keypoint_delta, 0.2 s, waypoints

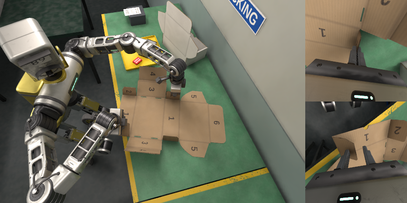R -141 816 360, 13 92 38, 5 -38 92, 40. L 122 818 528, 5 100 0, 10 0 99, 2. Base. Camera 881, 0 86 50, 100 -1 0

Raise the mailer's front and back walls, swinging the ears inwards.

R501518509501496514499495504 L500500500499500495500500504
